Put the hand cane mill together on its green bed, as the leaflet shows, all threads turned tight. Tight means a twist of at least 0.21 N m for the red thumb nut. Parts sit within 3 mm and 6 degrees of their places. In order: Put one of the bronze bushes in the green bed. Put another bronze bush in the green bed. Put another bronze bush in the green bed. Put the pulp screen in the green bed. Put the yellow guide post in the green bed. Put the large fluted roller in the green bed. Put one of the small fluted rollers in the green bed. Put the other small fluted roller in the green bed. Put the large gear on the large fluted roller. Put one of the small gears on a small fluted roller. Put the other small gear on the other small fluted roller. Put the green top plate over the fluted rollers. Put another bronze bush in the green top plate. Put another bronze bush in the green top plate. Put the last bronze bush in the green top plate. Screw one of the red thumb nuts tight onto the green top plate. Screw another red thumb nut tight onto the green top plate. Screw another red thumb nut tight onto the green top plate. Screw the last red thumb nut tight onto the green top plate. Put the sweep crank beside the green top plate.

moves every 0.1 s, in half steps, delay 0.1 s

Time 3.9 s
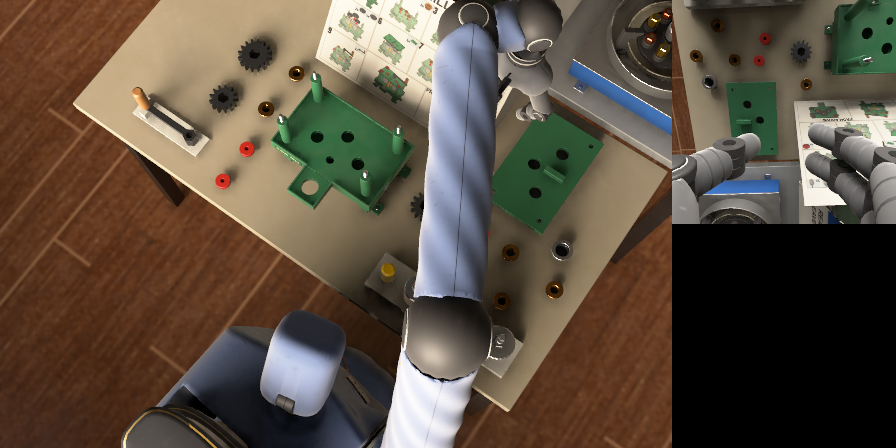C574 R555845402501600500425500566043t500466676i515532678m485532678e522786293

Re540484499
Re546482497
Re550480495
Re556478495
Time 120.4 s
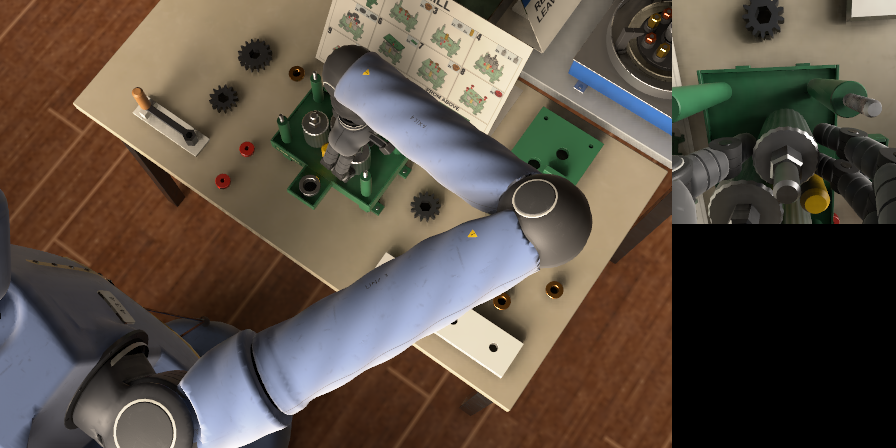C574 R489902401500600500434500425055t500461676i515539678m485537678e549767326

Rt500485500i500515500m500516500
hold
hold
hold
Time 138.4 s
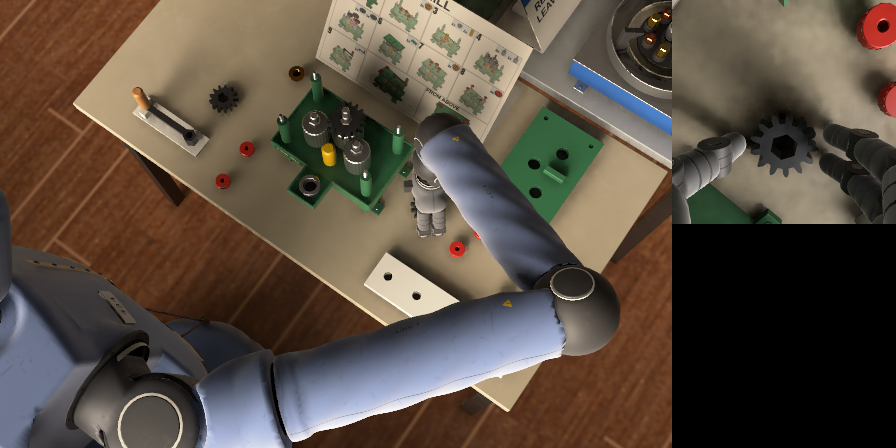C574 R524933384500600500513500401071t500452677i515546678m485546678e561788301

Ri500501500
hold
R498502500t500504500i500496500m500496500
R498500500t500512500i500488500m500488500
R498496500
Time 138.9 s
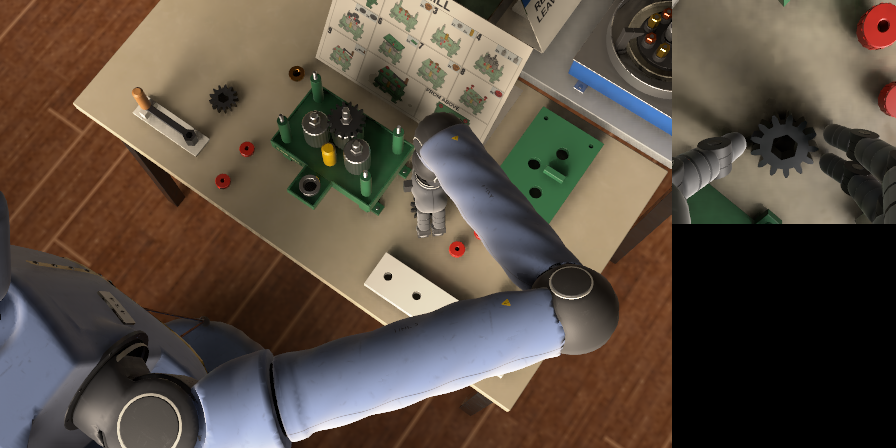C574 R524933384500600499513499401065t500456677i515543678m485543678e561788301

Rt500511500i500488500m500489500
Rt500506499i500496499m500496499
Rt500514497i500491498m500490498
Rt500520494i500486496m500485496
hold
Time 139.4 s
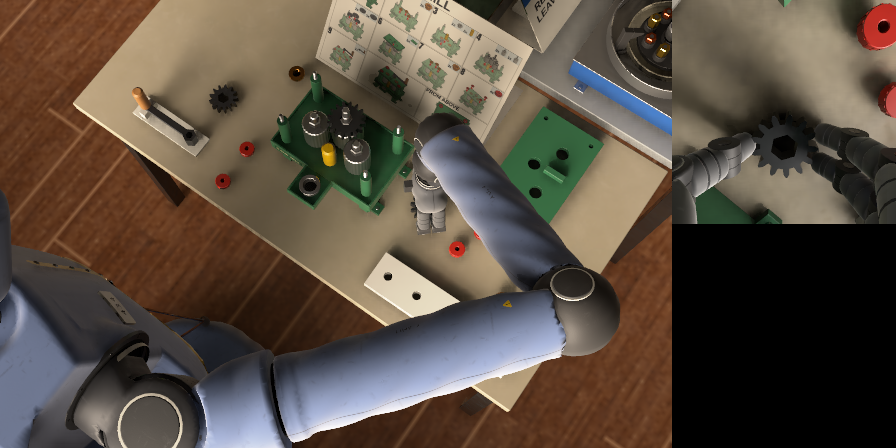C574 R524933384500600500513500401052t500462677i515537678m485537678e561788301

Rt500521494i500484496m500483496
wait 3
R498494500
R498484500
R496470500
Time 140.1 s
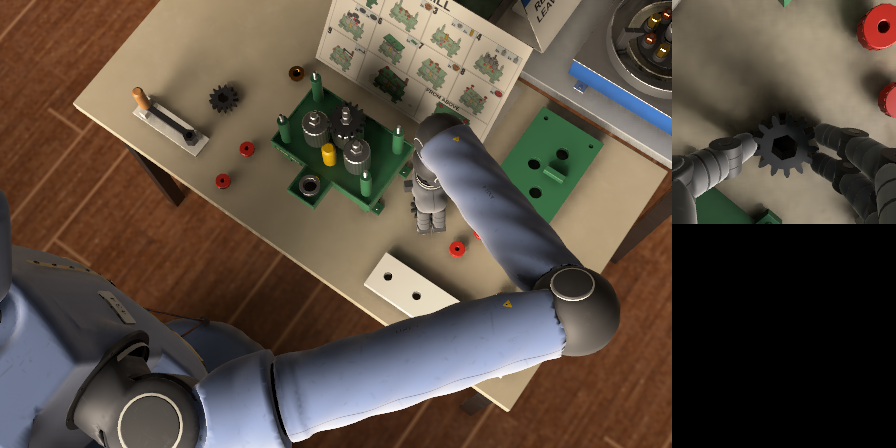C574 R524932384500600500513500401052t500463676i515537678m485537678e561788300

R494448500
R492428500e500460488
R486410502e498450490
R480398504e498446486
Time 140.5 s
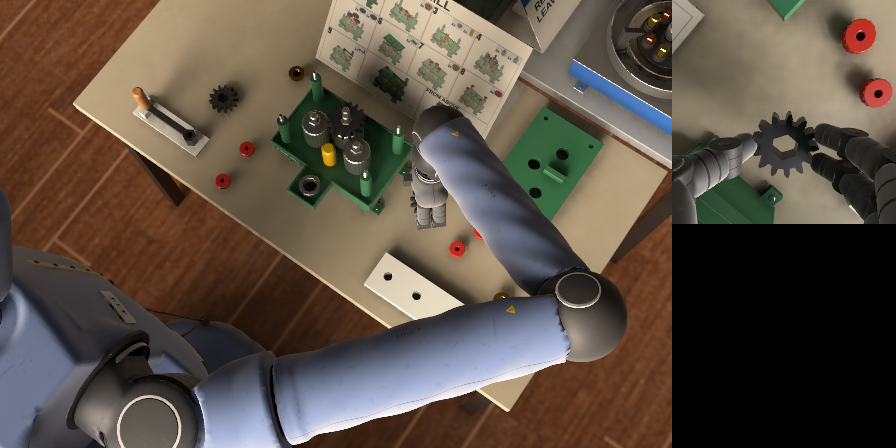C574 R523919384500600500513500401052t500463676i515537678m485537678e561779298

R478392504e496444486
R476394504e494446490
R472394506e492446494
R470396509e490446498
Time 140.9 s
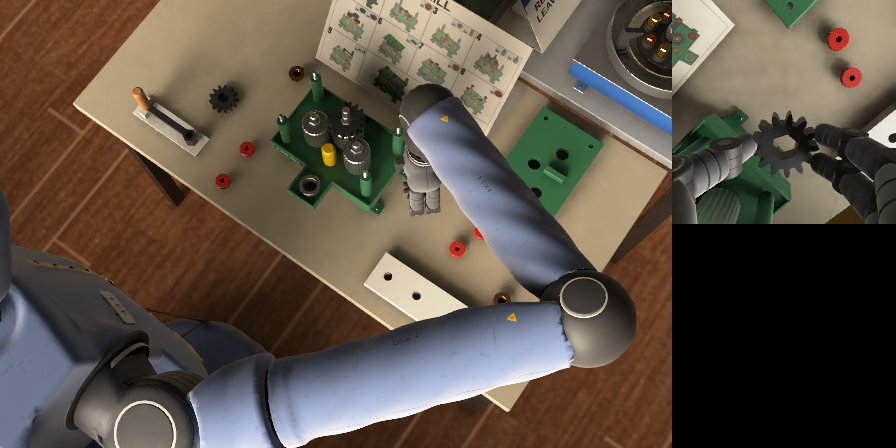C574 R518896385500600501513501401052t500463676i515537678m485537678e560767295

R458402517e486450514
R446412527e481454530
R431428539498498500500e475460552
R423446549498500500500e473470566
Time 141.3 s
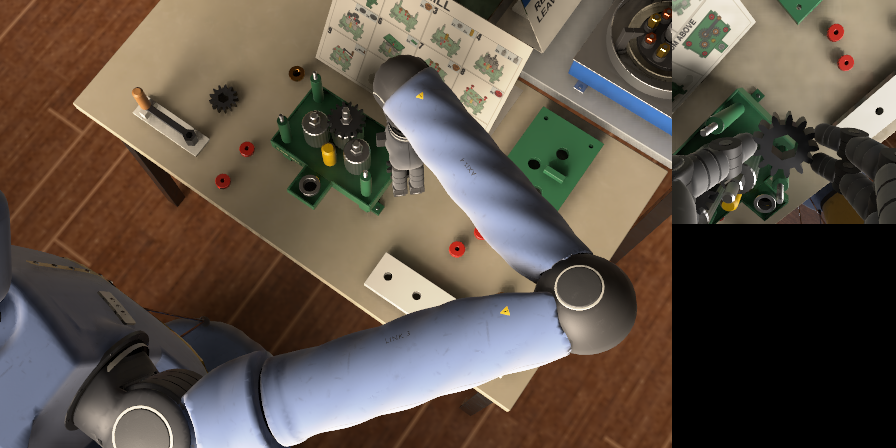C574 R509880389500600501513501401052t500463676i515537678m485537678e557758298

R421462553498504500500e471480574
R421476553500512500500e471486572
R427484549500522500500e469484567
R433484545500530502500e461468563
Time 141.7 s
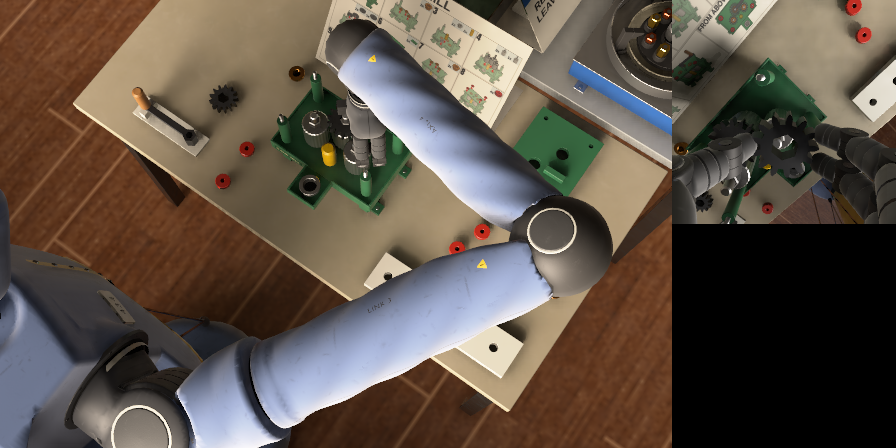C574 R493873400501600500506500400052t500463676i515537678m485537678e550752313

R435484541500536502500e461472559
R435484541500536500500e469492555
R437490541500536500500e471504556
R439496541502534500500
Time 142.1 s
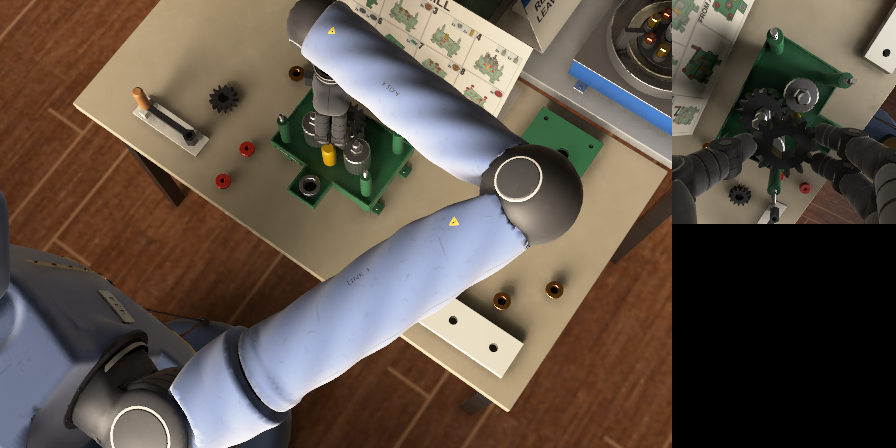C574 R479870409500600500480500402052t500463676i515537678m485537678e542747328

R445516533502524500500
R454538523500512500500
R472548512
R488540502
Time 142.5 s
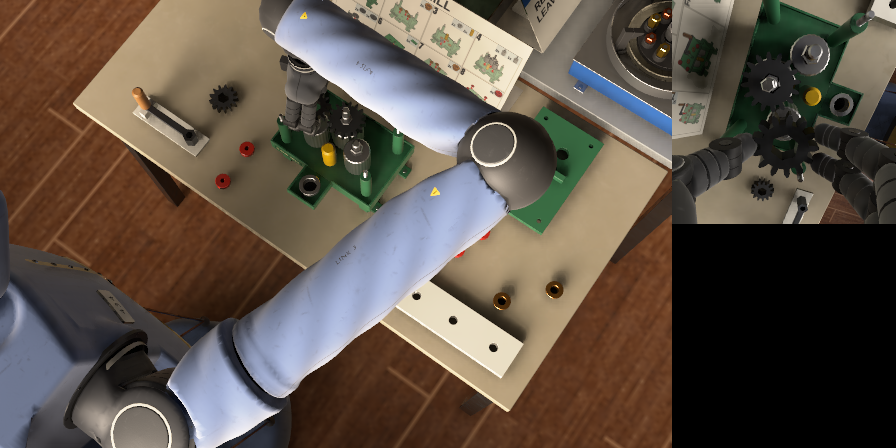C574 R469878416500600499465500406052t500463676i515537678m485537678e535753341

R496522498
R498504498
hold
hold
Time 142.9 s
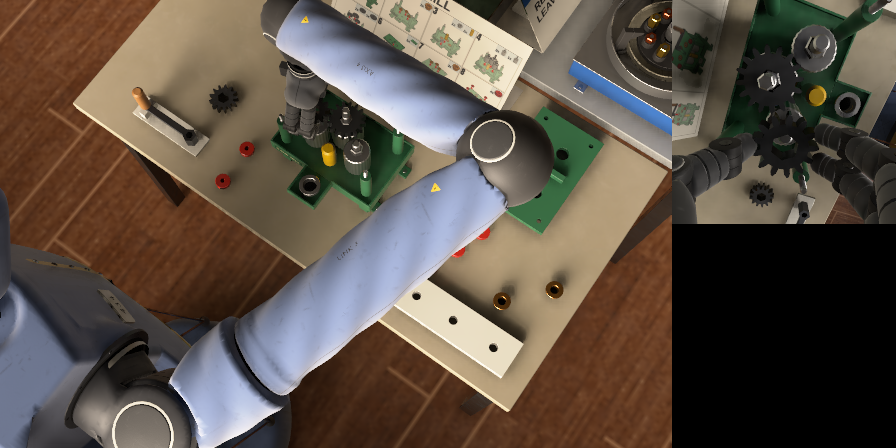C574 R469881416500600500466500406052t500463676i515537678m485537678e536755342

R494504500500502500500
R494514500500504500500
R496520500500504500500e500514506
R496518498
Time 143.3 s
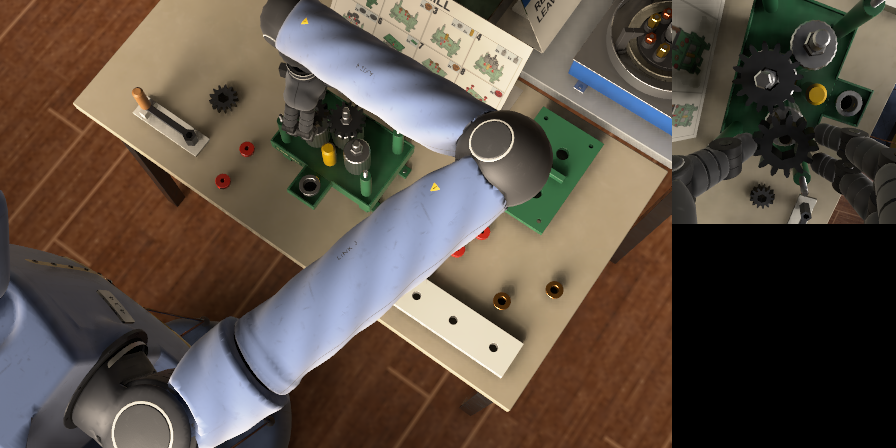C574 R468884416500600500464500407052t500463676i515537678m485537678e536757343

R496516498
R498514498
R498510500
R498508500
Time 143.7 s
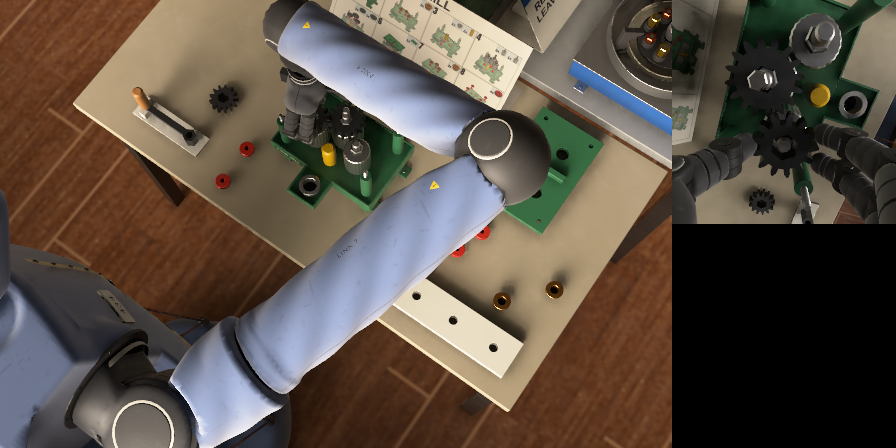C574 R468888416500600500463500407052t500463676i515537678m485537678e536759344

R498506500
R498504500
R496502500
hold
